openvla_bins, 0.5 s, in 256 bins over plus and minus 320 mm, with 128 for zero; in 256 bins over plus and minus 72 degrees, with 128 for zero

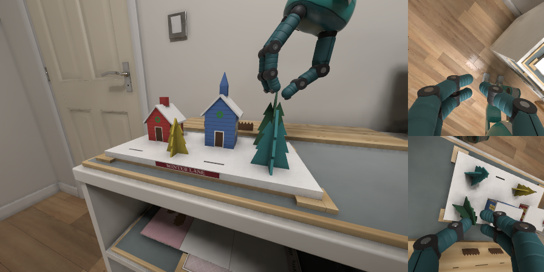R 128 -82 228, -33 90 28, -94 -31 -10, 12, tips 0 -15 145, 12 14 147, -12 14 146. L -377 -132 127, 0 96 29, 94 -10 32, 9, tips 0 14 146, 12 -12 146, -12 -13 147. Base. Head -13 17. Camera 122, 0 -96 -29

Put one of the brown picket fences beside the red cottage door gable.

118 122 144 126 173 136 26 128 128 128 128 128 128 128 128 128 128 128 128 128 128 128 18 128 128 128 128 128 128 128 128 128 128 128 128 128 128
